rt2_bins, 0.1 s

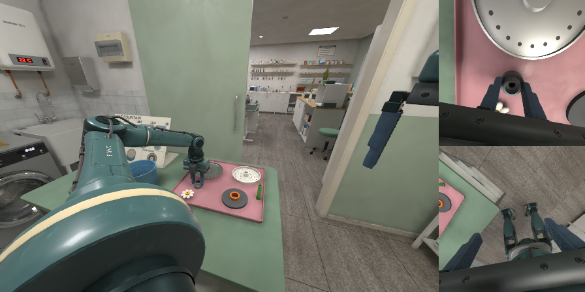R 350 32 377, 0 0 -100, 0 -100 0, 110. L 330 589 31, 0 0 -100, 59 -80 0, 35. Base. Head 54 24. Camera 83 74 473, 53 74 -41, 81 -59 0

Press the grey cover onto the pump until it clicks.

0 128 128 128 128 128 128 0 128 128 128 128 128 128 211 128 128 128 128 128
